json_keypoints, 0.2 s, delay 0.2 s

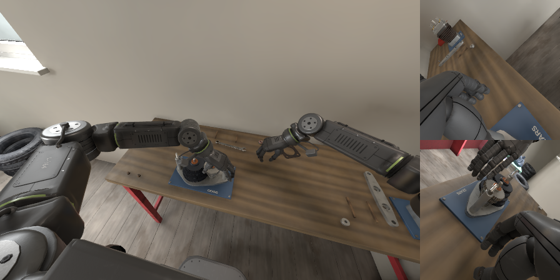R 528 -120 947, 0 0 -100, -11 99 0, 22, tips 12 22 105, 20 57 106, 5 57 105, -8 34 55, -18 32 50. L 409 58 949, 1 1 -100, 6 100 1, 81, tips 13 10 103, 18 -89 104, 3 -89 105, -10 -90 102, -24 -86 87. Base. Camera 133 19 1426, 67 16 -72, 23 -97 0
{"right": {"points": [528.2, -120.0, 1067.4, 530.2, -141.0, 947.5, 525.6, -99.5, 947.4], "thumb": [12.3, 22.4, 104.8], "index": [20.1, 57.0, 105.9], "middle": [5.1, 56.6, 105.3], "ring": [-8.4, 33.5, 55.4], "little": [-18.1, 32.4, 49.7]}, "left": {"points": [408.6, 57.5, 1068.9, 412.2, 108.6, 949.3, 406.5, 8.2, 948.5], "thumb": [12.9, 10.3, 103.2], "index": [17.8, -89.1, 104.2], "middle": [3.4, -89.3, 105.3], "ring": [-10.4, -89.9, 102.3], "little": [-23.6, -86.4, 86.6]}, "base": [0.0, 0.0, 0.000]}

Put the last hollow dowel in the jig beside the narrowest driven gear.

{"right": {"points": [528.0, -117.9, 1067.7, 530.1, -139.3, 947.8, 525.4, -97.7, 947.6], "thumb": [12.2, 22.2, 104.8], "index": [20.1, 57.1, 105.9], "middle": [4.9, 56.7, 105.3], "ring": [-8.4, 33.5, 55.9], "little": [-17.8, 32.5, 49.7]}, "left": {"points": [408.4, 59.6, 1068.8, 412.1, 110.4, 949.1, 406.4, 9.9, 948.6], "thumb": [12.7, 10.6, 103.7], "index": [17.1, -88.9, 104.5], "middle": [3.4, -89.6, 105.2], "ring": [-10.2, -89.7, 102.4], "little": [-23.8, -87.9, 85.7]}, "base": [3.7, -21.1, 0.000]}
